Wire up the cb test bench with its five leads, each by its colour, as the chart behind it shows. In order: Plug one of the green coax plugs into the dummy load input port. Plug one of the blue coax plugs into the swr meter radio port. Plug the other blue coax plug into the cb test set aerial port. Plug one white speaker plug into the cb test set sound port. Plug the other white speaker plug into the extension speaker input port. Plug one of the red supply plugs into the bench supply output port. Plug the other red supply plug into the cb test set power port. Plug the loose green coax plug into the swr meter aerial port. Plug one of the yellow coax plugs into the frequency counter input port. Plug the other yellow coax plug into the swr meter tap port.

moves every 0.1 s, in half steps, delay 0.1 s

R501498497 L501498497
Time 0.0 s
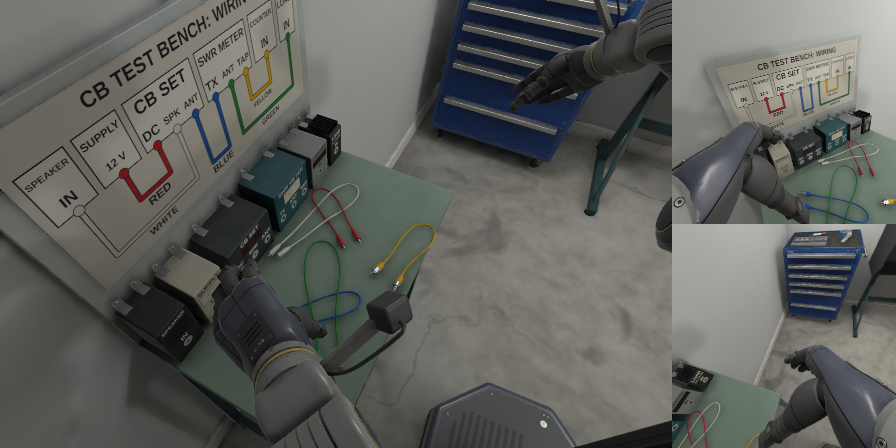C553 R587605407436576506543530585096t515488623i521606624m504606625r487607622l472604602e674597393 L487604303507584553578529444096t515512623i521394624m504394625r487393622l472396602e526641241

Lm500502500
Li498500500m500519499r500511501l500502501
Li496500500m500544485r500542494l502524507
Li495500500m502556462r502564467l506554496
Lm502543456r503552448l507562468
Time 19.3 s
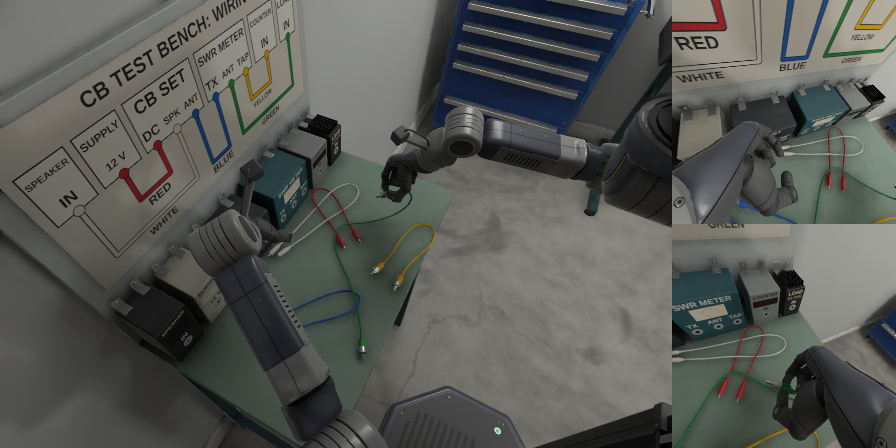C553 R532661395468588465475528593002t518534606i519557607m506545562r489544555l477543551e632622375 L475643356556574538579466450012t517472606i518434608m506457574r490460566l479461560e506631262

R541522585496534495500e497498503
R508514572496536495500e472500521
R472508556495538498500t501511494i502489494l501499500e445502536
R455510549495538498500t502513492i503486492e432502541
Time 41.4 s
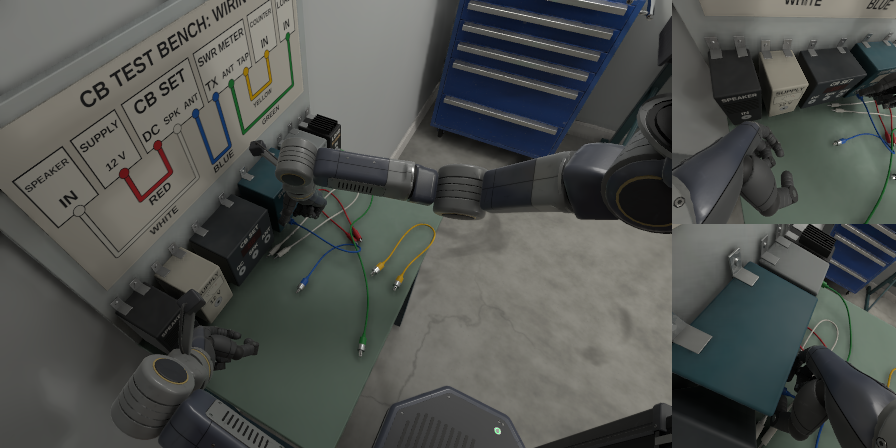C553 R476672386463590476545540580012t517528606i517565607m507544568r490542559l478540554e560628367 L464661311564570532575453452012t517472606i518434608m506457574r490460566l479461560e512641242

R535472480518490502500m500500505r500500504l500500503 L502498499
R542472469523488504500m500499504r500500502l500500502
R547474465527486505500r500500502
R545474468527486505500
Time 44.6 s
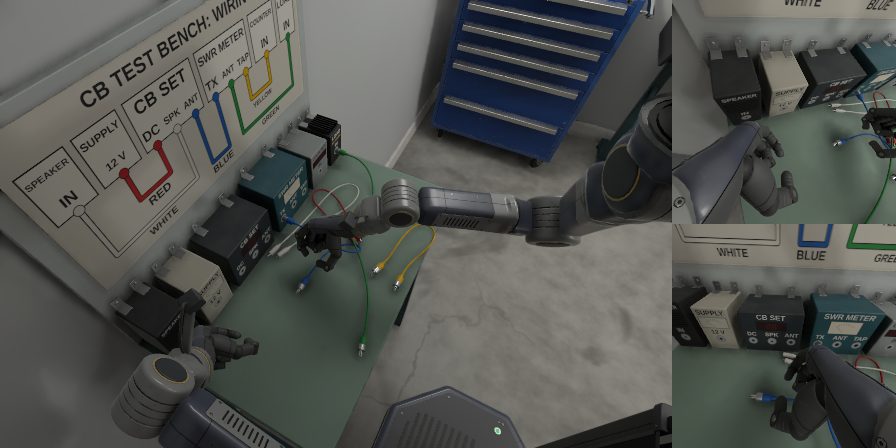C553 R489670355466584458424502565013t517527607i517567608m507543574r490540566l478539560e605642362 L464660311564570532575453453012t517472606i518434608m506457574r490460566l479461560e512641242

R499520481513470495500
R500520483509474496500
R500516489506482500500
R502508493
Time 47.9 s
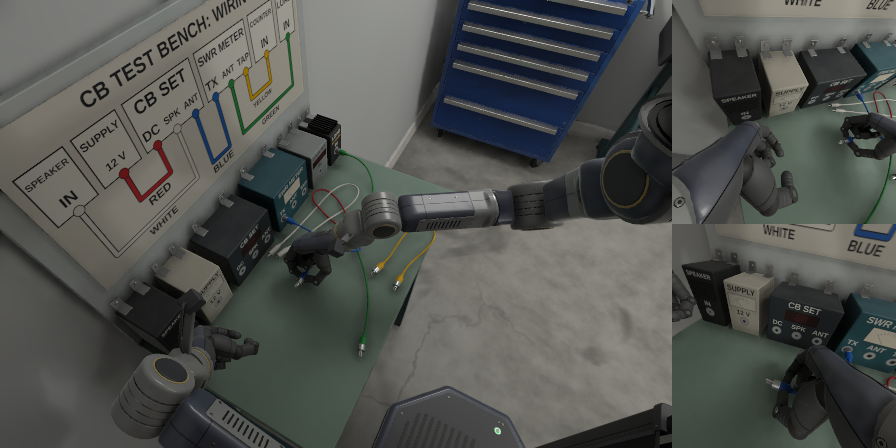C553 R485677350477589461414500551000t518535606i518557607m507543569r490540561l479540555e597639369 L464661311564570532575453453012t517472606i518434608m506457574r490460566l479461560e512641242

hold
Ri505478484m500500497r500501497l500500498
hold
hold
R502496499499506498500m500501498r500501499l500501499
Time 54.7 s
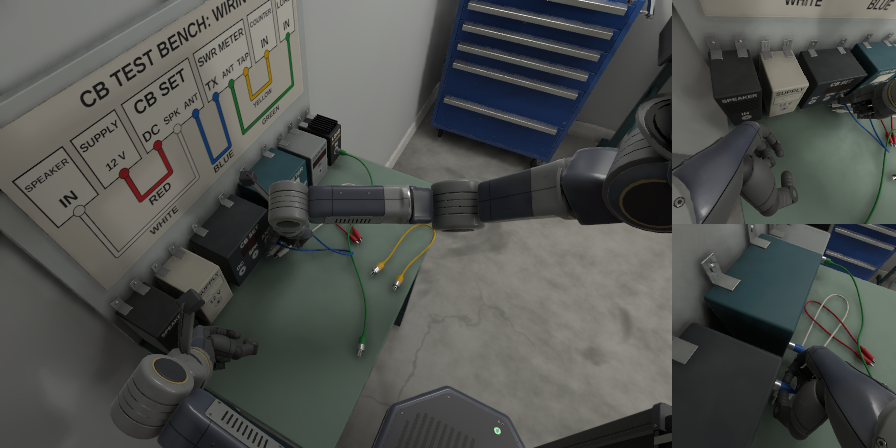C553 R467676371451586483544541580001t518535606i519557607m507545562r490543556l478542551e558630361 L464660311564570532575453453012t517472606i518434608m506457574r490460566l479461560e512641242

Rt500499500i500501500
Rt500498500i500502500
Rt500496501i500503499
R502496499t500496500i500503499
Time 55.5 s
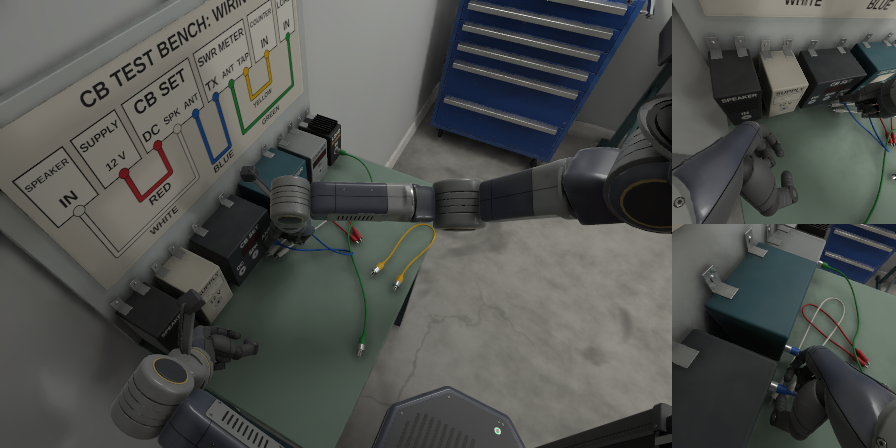C553 R469673371451586484544541580011t518528606i518565608m507544566r490542558l478541553e559631362 L464660311564570532575453452012t517472606i518434608m506457574r490460566l479461560e512641242

R535474480516490502500r500499503l501497504
R542474471523488504500m500500503r500500502l501498503
R545474468527486505500l501499503e537522497
R545474468527486505500r500500502e537518497
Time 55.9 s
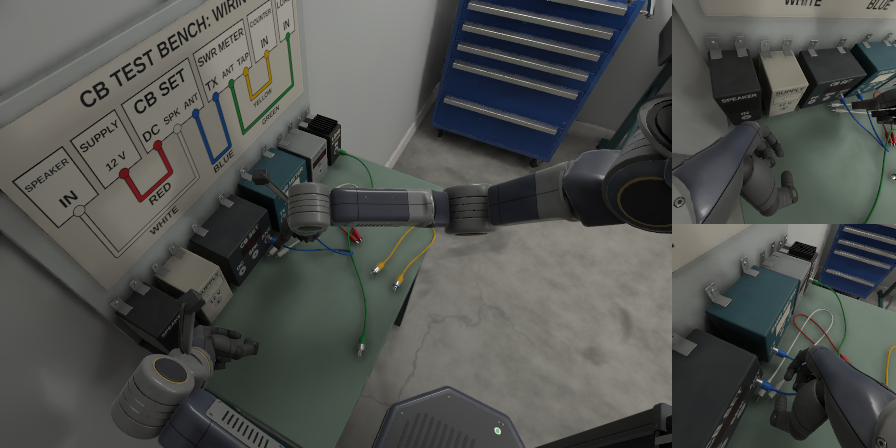C553 R476667368450586491538531587011t518529606i518566608m506543573r490541563l478538557e565635362 L464660311564570532575453452012t517472606i518434608m506457574r490460566l479461560e512641242

R537480473520490503500r500500502e528514496
R525488482514492503500l500501501
R512494491r500499501
hold
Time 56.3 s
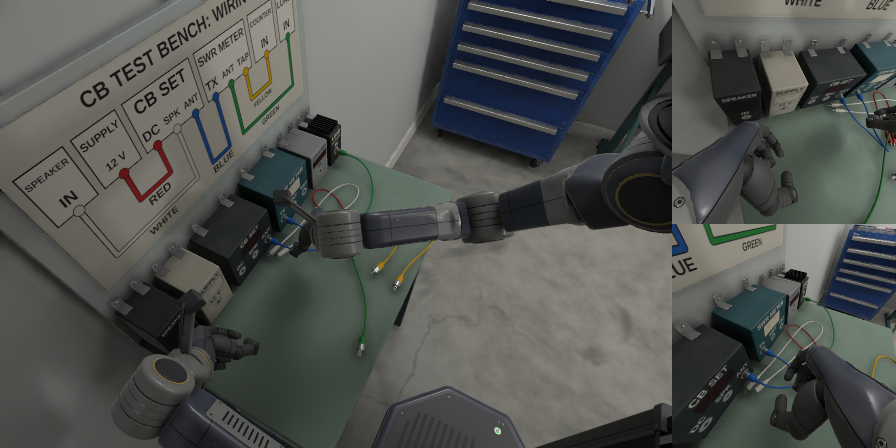C553 R483663363447585500529518594011t518529606i518566608m507543574r490541565l479539559e572638361 L464660311564570532575453452012t517472606i518434608m506457574r490460566l479461560e512641242

R502498499
hold
R503498503t500501500 L501498497
R510496515503500503500t500504499i500496499 L495498487
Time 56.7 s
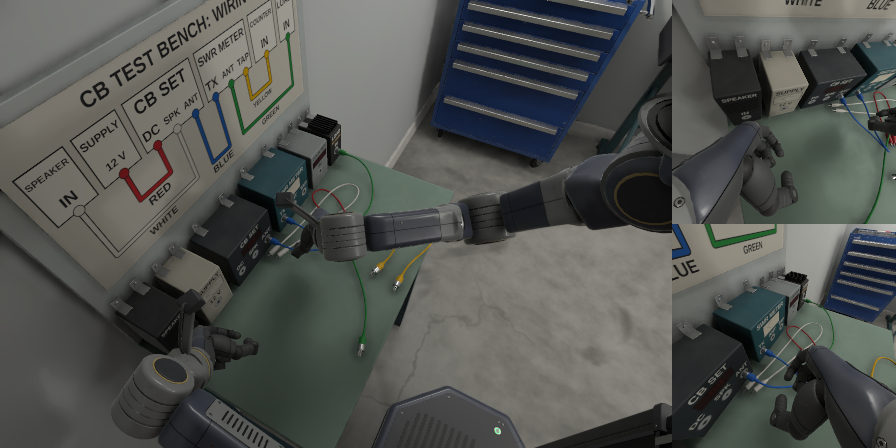C553 R484662363447585501529517594011t518529606i518566608m507543574r490540566l478539559e573639361 L464660311564570532575453453012t517472606i518434608m506457574r490460566l479461560e512641242

R521496533507498508500t500502500i500498500 L487498473
R533498552511498517500t500505498i501495498m500500499r500500499 L481498462
R538502567514498525500t500499500i500500501m500500501r500501500e590532478 L479498457
R544506575514498527500e600532460 L483498461
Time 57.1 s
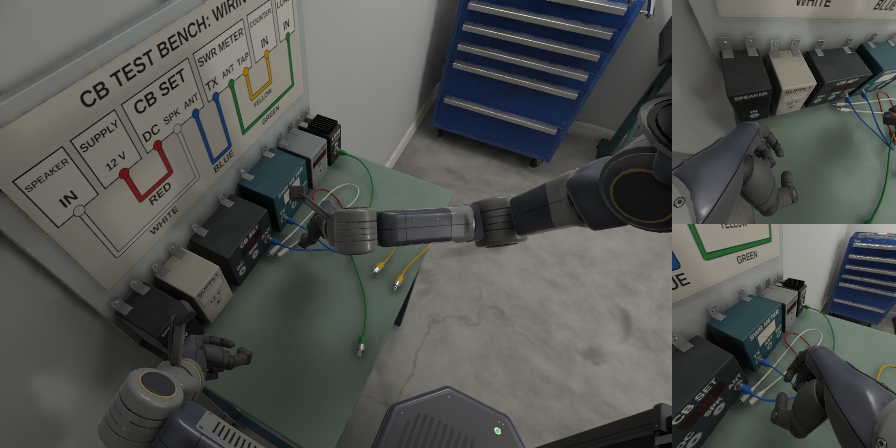C553 R487662370442581504527514595007t518531606i518563607m507543574r490540566l478539559e581642360 L461660306564570532575453453012t517472606i518434608m506457574r490460566l479461560e512641241

R547508578513496523500r500500501e594530438 L487500473
R548510580510496515500t500499501i500501500e573522434 L494500485
R547512583509496507500e550512451
R547516583507494495500e532500490
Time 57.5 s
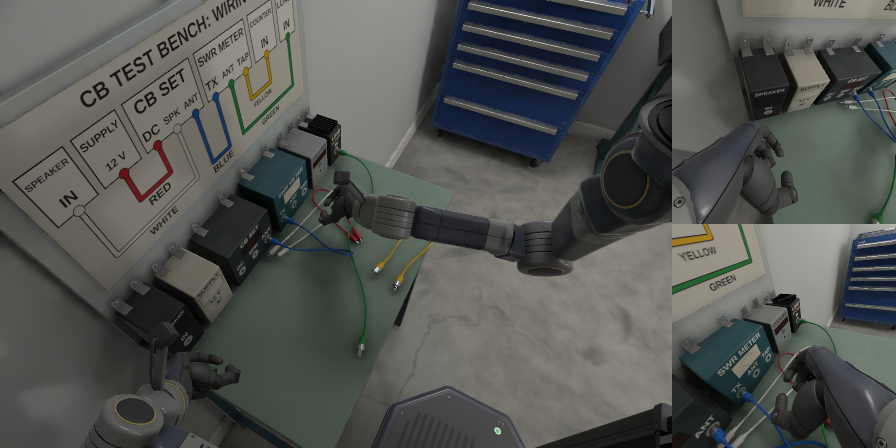C553 R496663387429570509522510597008t518530606i518564608m507543575r490540566l478539559e601648348 L458660300564570532575453452012t517472606i518434608m506457574r490460566l479461560e511641239

R547520583504492483500e523490528
R545522579501492474500e515480556
R542522572501494470500e509474567 L502498499
R538524565501494470500e503472565
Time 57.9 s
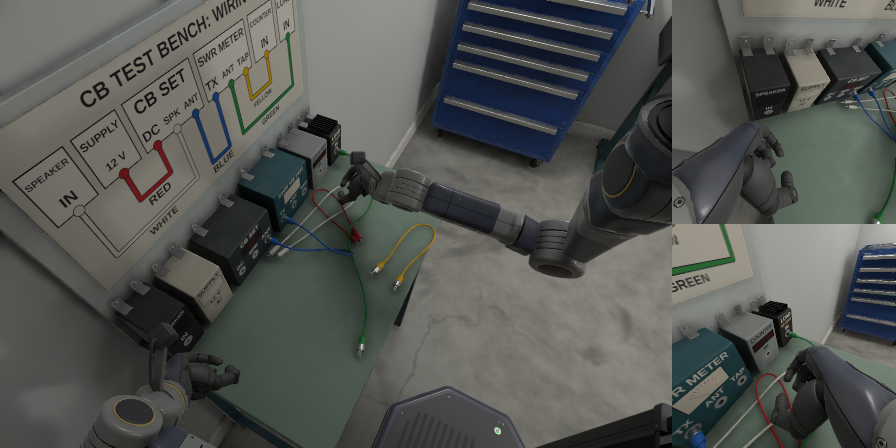C553 R505668405437577507517505598008t518530607i518564608m507543575r490540566l478539559e607646351 L458660300564570532575453453012t517472606i518434608m506457574r490460566l479461560e511641239

R535526557500496472500e500474556
R527524543500496478500
R518518530502498489500
R509510514
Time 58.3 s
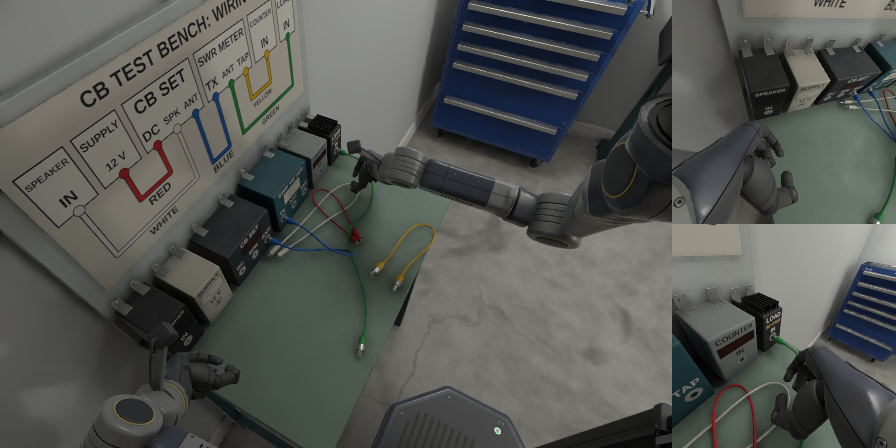C553 R513674417453588506514501599008t518530607i518564608m507543575r490540566l478539559e608641363 L458660300564570532575453453012t517472606i518434608m506457574r490460566l479461560e511641239

R505502502
R503498497500500500500
R501498497
R500500500
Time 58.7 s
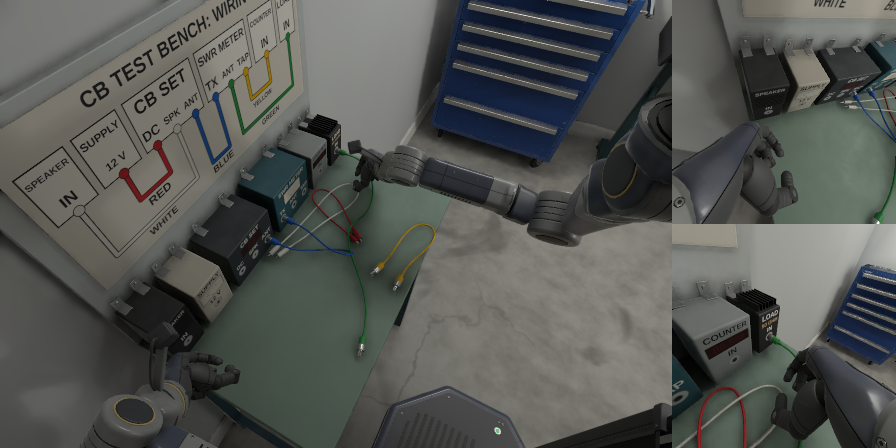C553 R514676420455589506514500599008t518530607i518564608m507543575r490540566l478539559e608641363 L458660300564570532575453453012t517472606i518434608m506457574r490460566l479461560e511641239

R492512507
R486524514
R487528516
R490526514
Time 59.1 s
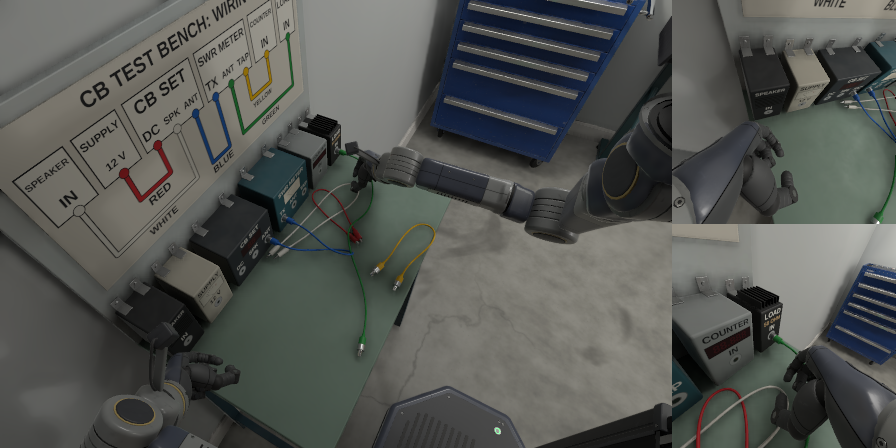C553 R512678421455589506513500599008t518530607i518564608m507543575r490540566l478539559e606641364 L458660300564570532575453453012t517472606i518434608m506457574r490460566l479461560e511641239

R494522507
R498520501
hold
R502504499
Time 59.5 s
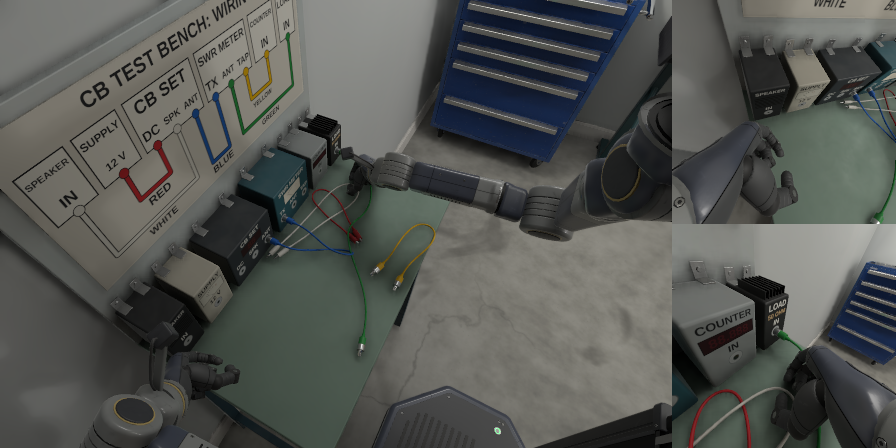C553 R510684423455589506513500599008t518530606i518564608m507543575r490540566l478539559e604640365 L458660300564570532575453453012t517472606i518434608m506457574r490460566l479461560e511641239

Rt499504500i500496500
Rt499505500i500495500
hold
Ri501495500
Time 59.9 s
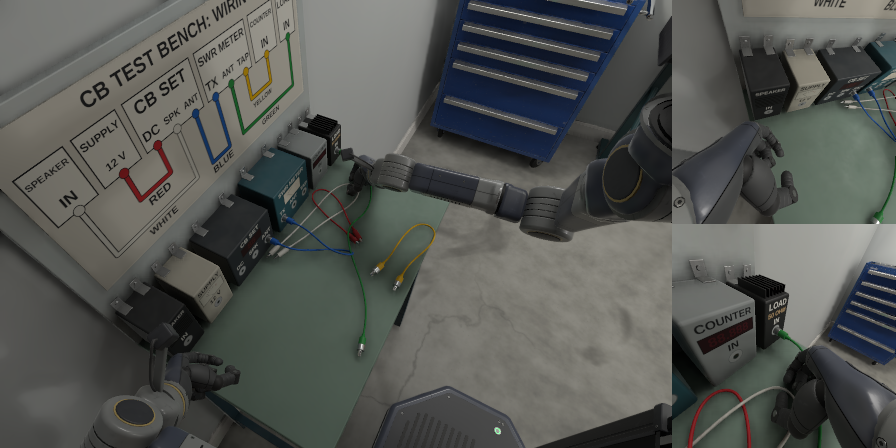C553 R510684423454589506513500599004t518533606i518561608m507543575r490540566l478539559e604640365 L458660300564570532575453453012t517472606i518434608m506457574r490460566l479461560e511640239

Ri501496500
Rt500501500i501496500
Rt499502500i500496500
Ri500496500
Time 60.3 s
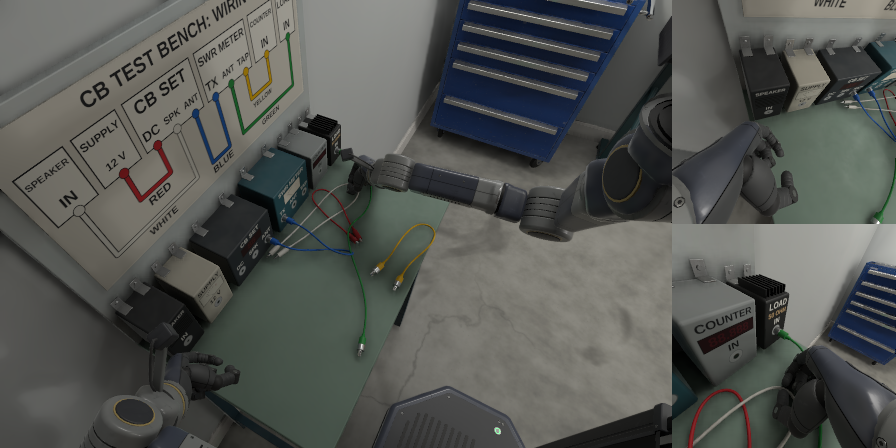C553 R510684423454589506513500599000t518536606i519556607m507543575r490540566l478539559e604640365 L458660300564570532575453453012t517472606i518434608m506457574r490460566l479461560e511640239

Rt499503501i500496500
Rt500503501i501496500
Rt500503501i501496500
Rt500504500i501496499
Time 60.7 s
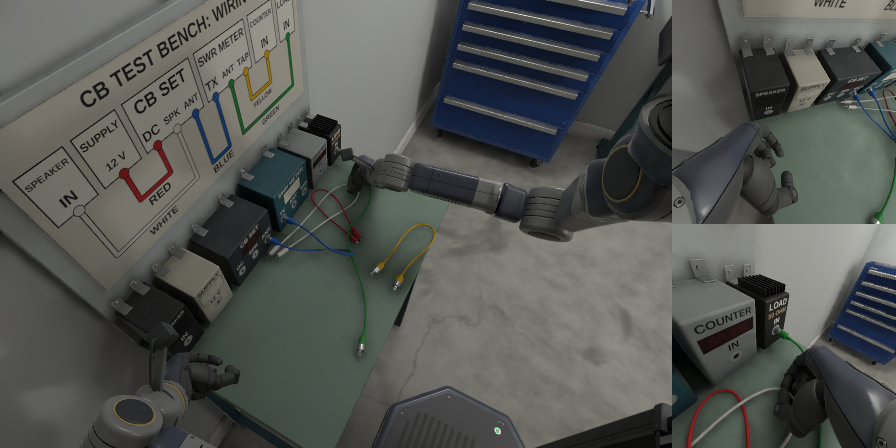C553 R510684423454589506513500599000t518538606i519552608m507543575r490540566l478539559e604640365 L458660300564570532575453452012t517472606i518434608m506457574r490460566l479461560e511640239

Ri499499500
Rt500509495i501491494m500500498r500500498l501500499
Rt502518488i503483487m500500497r500500497l501500497
Rt504524482i506478480m500500497
Ri505478480m500500497r500500497
Rm500500497r500500497l500500498
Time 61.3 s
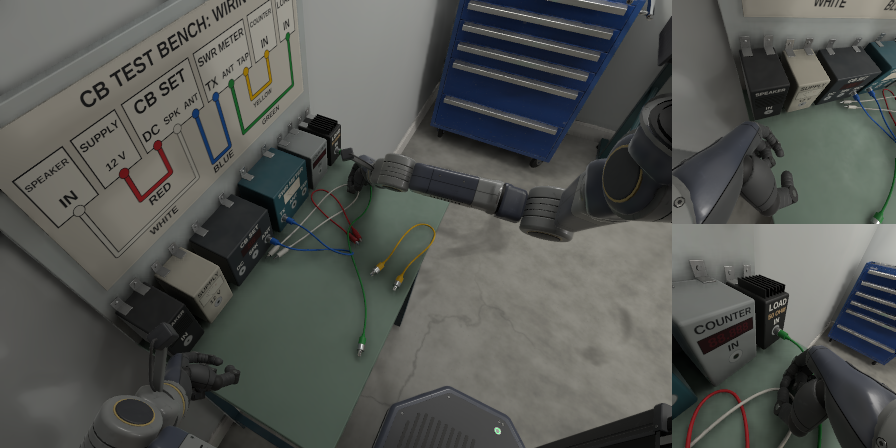C553 R510684423454589506513500599000t518539606i519551608m507544572r490540564l479539557e604640365 L458660300564570532575453452012t517472606i518434608m506457574r490460566l479461560e511640239

Rm500500497l500500498
Rm500500497r500500497l500501498
Rm500500497r500501497l501501498
Rm500500497l501501498
Rm500500497r500501497l500501498
Rm500500497l500500498
Rr500501498l500501498
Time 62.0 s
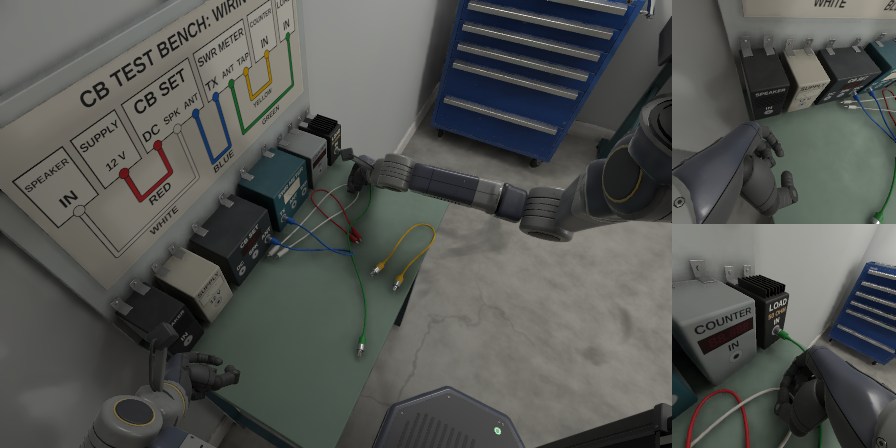C553 R510684423454589506513500599000t518539606i519551608m507544566r490541559l479541553e604640365 L458660300564570532575453452012t517472606i518434608m506457574r490460566l479461560e511640239

Rm500501498l500501499
Rr500501499
Rr500501499
hold
R504500499r499501499
R504482499500496500500e508494510
R504462499499492503500t504524482i506477480e514490514
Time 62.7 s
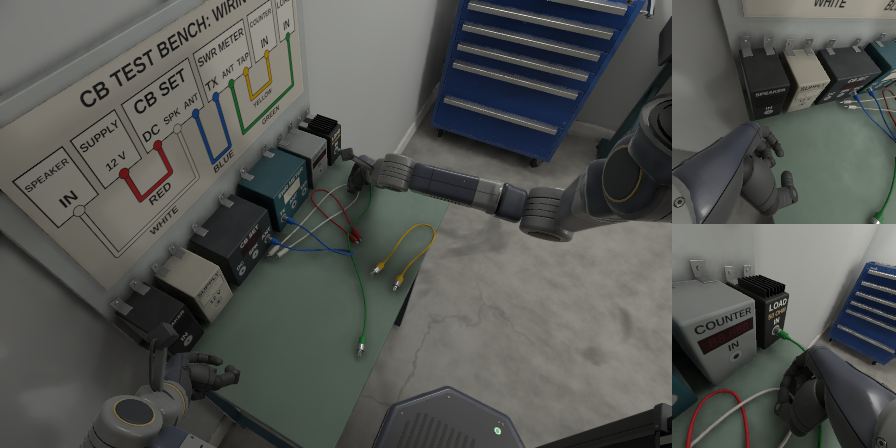C553 R510684423455589506513500599000t518539607i519551608m507545563r490542556l478542551e604640365 L458660300564570532575453453012t517472606i518434608m506457574r490460566l479461560e511640239

R504444499500488504500t503521485i505480483m500501499r500501499l500500499e518490513
R505436496500488506500t502517489i504483487m500501498e518490513
R505434496502488506500t501513492i503487490e517486517
R503436497500486504500i503487491
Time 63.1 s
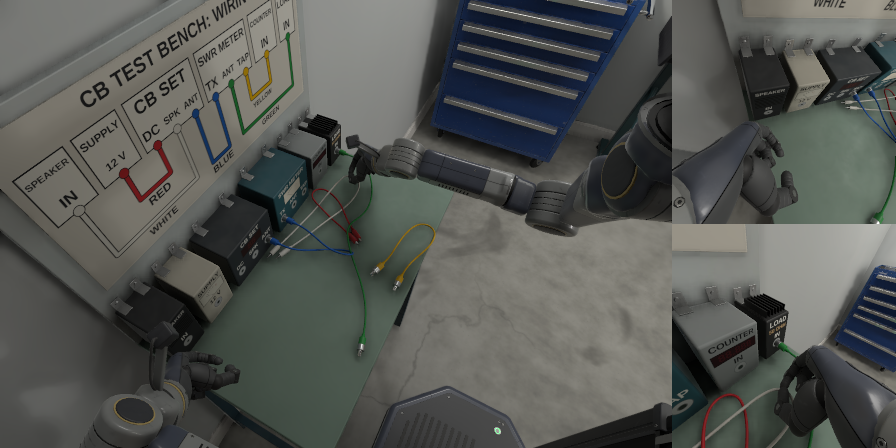C553 R511673423452588503506500600000t518539607i519551609m507546562r490543555l478542550e608639367 L458660300564570532575453453012t517472606i518434608m506457574r490460566l479461560e511641239

R504436499500486504500m500500501
R504436499500488504500
R502434495500486506500
R501432491500484506500r500500501l500500501e514474527
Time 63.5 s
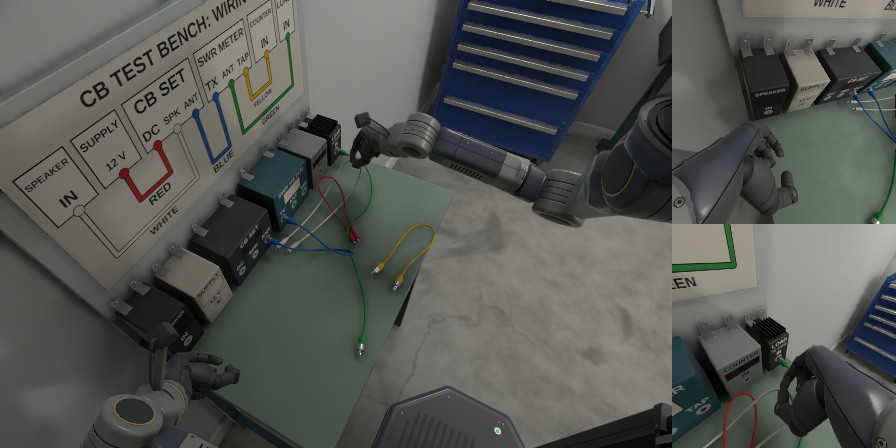C553 R511660423449586498496500600000t518539607i519551609m507546562r490543555l478542550e611635371 L458660300564570532575453453012t517472606i518434608m506457574r490460566l479461560e511641239

R499424487498482507500e515468535
R496416484498478507500e512464536
R495412482498476507500e507462536
R495412482498476507500l501500500e505460536
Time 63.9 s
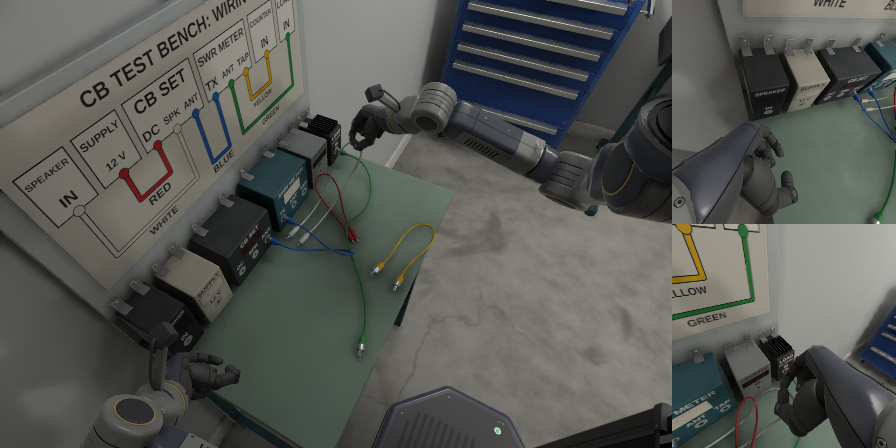C553 R510643420445583490482500598000t518539607i519551609m507546562r490543556l478542551e614629377 L458660300564570532575453453012t517472606i518434608m506457574r490460566l479461560e511641239

R495412481498476507500e503458537
R495410481498476507500e499458537
R492412479498478507500e494456534
R491414476498480505500e489456534
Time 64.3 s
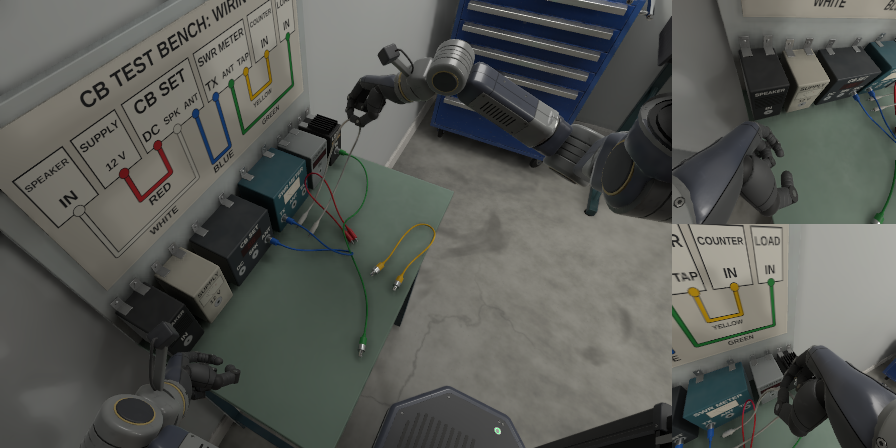C553 R509624416444580479465500594000t518539607i519551609m507546562r490543556l478542551e616620385 L458660300564570532575453453012t517472606i518434608m506457574r490460566l479461560e511641239

R490414474496482506500e485454534
R488414475496484506500e482454532
R487414473498484505500e477452530
R487414471498484505500e474452527
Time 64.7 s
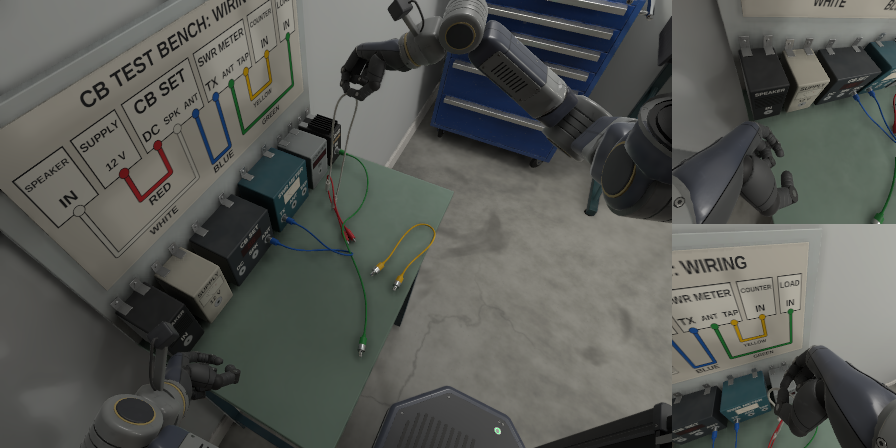C553 R507605411445578470453500588000t518539607i519551609m507546562r490543556l478542551e613610392 L458660300564570532575453453012t517472606i518434608m506457574r490460566l479461560e511641239

R483418468498484505500e471452526
R481424462498486505500e470454522
R473442446e464464518
R465466432499502503500e460472513
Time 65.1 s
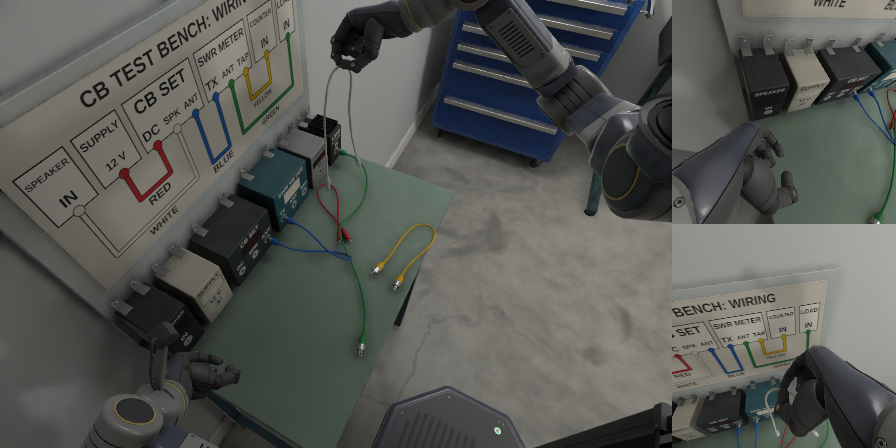C553 R503588404446575462443500582000t518539607i519551609m507546562r490543556l478542551e607600398 L458660300564570532575453453012t517472606i518434608m506457574r490460566l479461560e511641239

R461490421499508503500e460482509
R460506419501510502500e453486505
R460512419500510500500e448488505
R460516419500508500500e443486502
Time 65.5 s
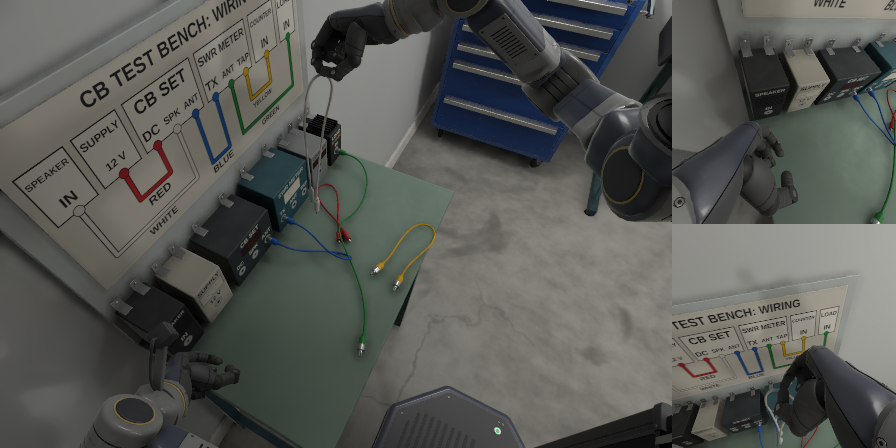C553 R495584388444574464446500584000t518539607i519551609m507546562r490543556l478542551e599595400 L458660300564570532575453453012t517472606i518434608m506457574r490460566l479461560e511641239

R459522421e442492499
R463530424502498499500e445500495
R464538428501490497500e452506493
R465544432501484497500
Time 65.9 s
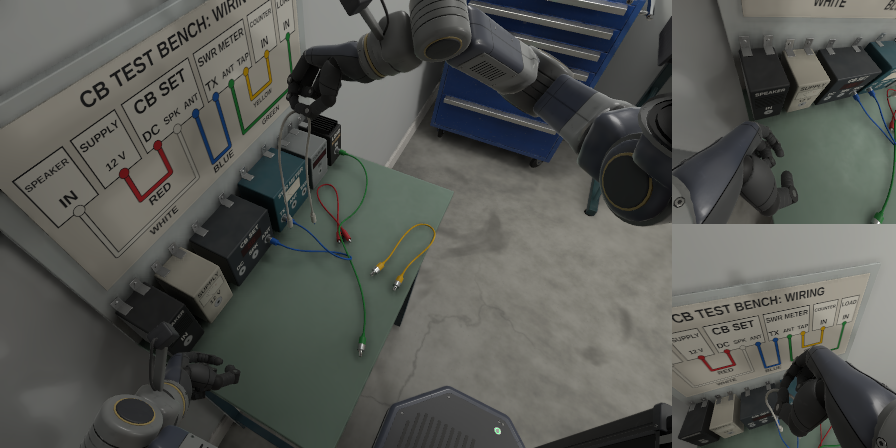C553 R487589373443575466449500586000t518539607i519551609m507546562r490543556l478542551e587593400 L458660300564570532575453453012t517472606i518434608m506457574r490460566l479461560e511641239

R466546434501482497500
R467546431501480497500
R470548432501482497500e464518484
R476550432502484499500e468516484
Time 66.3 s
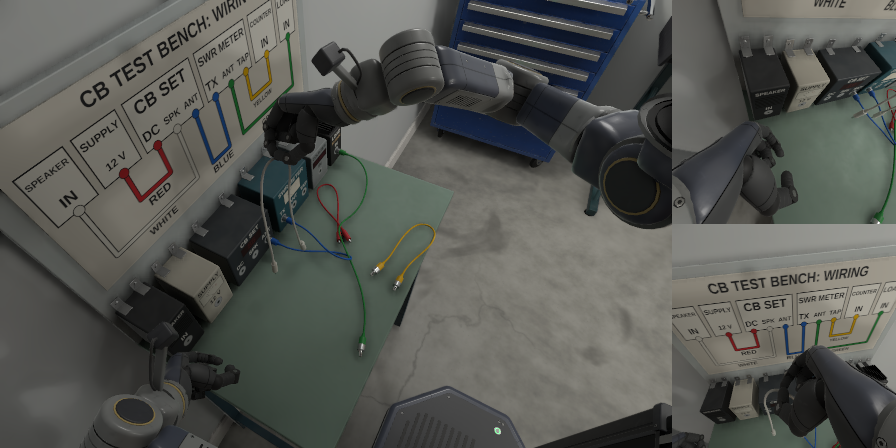C553 R478600356450576460438500578000t518539607i519551609m507546562r490543556l478542551e578597397 L458660300564570532575453453012t517472606i518434608m506457574r490460566l479461560e511641239

R489552431504488499500
R502556433503492497500
R514558435503496497500
R520558435503498497500e480528480
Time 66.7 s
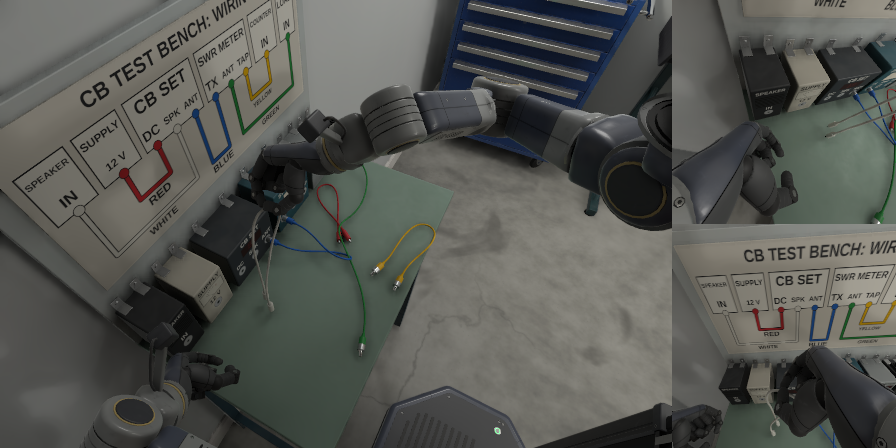C553 R475612341455578457431500572000t518539607i519551609m507546562r490543556l478542551e571602393 L458660300564570532575453453012t517472606i518434608m506457574r490460566l479461560e511641239

R523558436503500497500e479524478
R523560438503500497500e480528476
R523560438503500497500e477530472
R524562439505500496500e476530471
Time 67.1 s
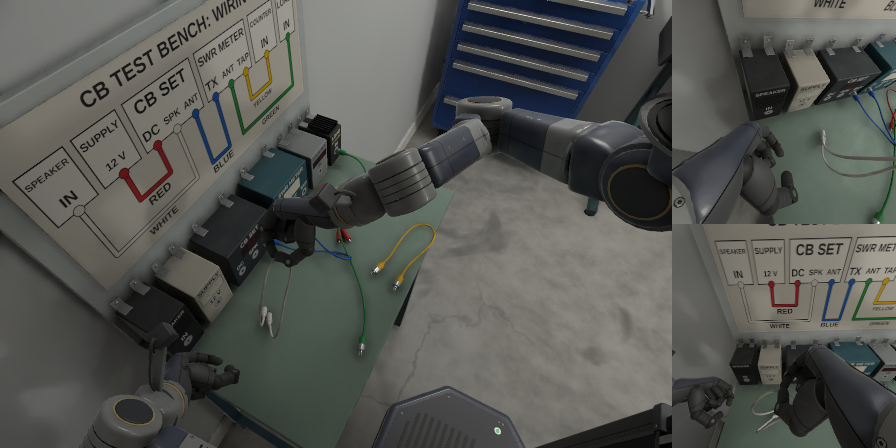C553 R480625328457580458430500571000t518539607i519551609m507546562r490543556l478542551e567608388 L458660300564570532575453452012t517472606i518434608m506457574r490460566l479461560e511640239

R525562441505500496500e480530469
R525564441503500497500e481532467
R525566443503500497500e483532466
R524566446505500496500e484530463
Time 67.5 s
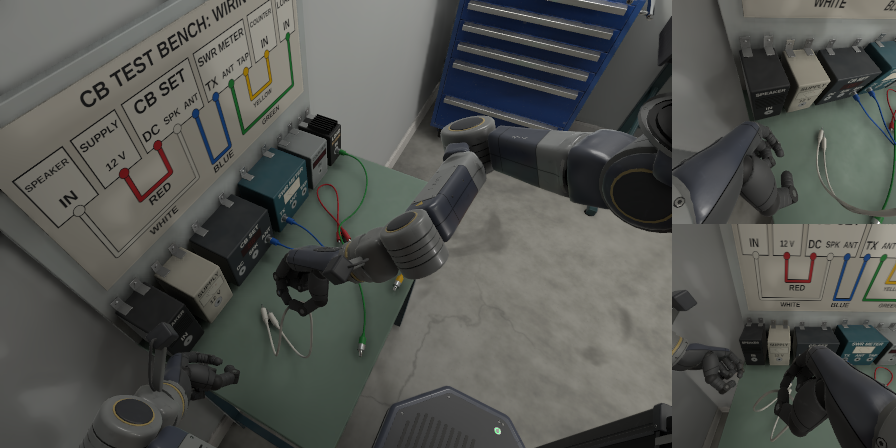C553 R485639315459582461430500571000t518539607i519551609m507546562r490543556l478542551e563615381 L458660300564570532575453452012t517472606i518434608m506457574r490460566l479461560e511641239

R525566448505500496500e486530463
R525568448504500494500e485530461
R523570448e487530460
R522570451503500497500e489528459
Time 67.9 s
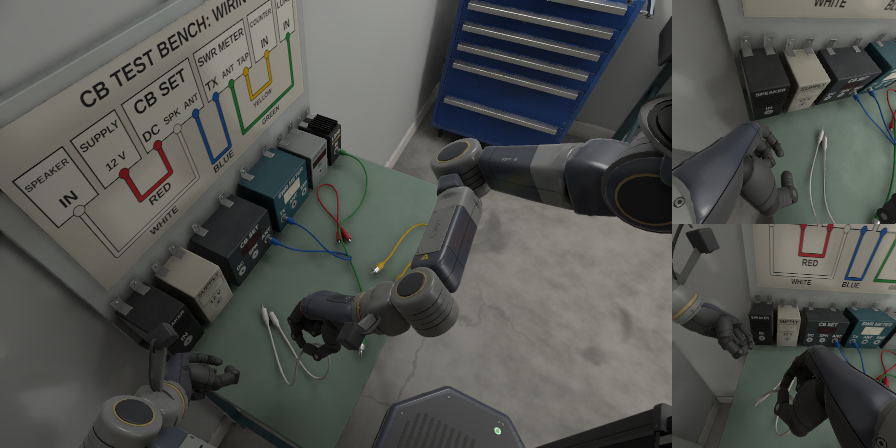C553 R490654303462585463430500571000t518539607i519551609m507546562r490543556l478542551e559622373 L458660300564570532575453453012t517472606i518434608m506457574r490460566l479461560e511641239

R521572454505500496500e493528458
R520574456505500496500e494526457
R519576459505500496500e495526459
R517574461505500496500e495524459
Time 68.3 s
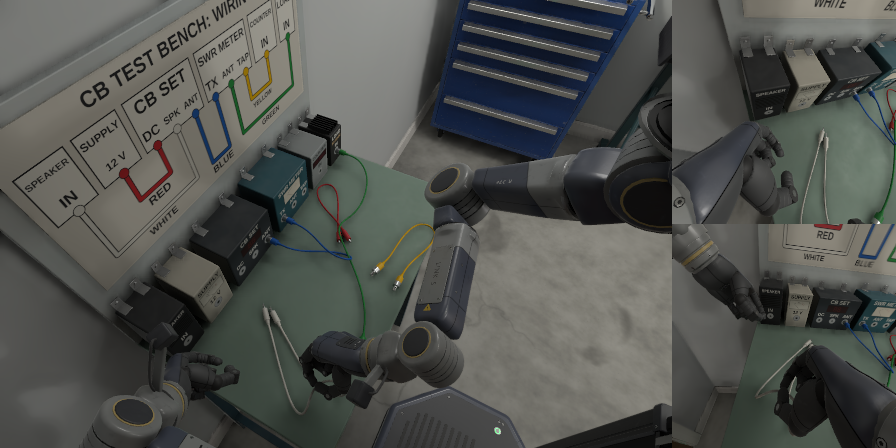C553 R494670293465587466430500572000t518539607i519551609m507546562r490543556l478542551e558628364 L458660300564570532575453452012t517472606i518434608m506457574r490460566l479461560e511640239

R514560469503500497500e498518467
R510542477501500497500t501513492i503488491m500499501
R506520489t501508495i502494494m500500502r500499502l500499501
Rt500498498i500505497m499499507r500499503l501498505
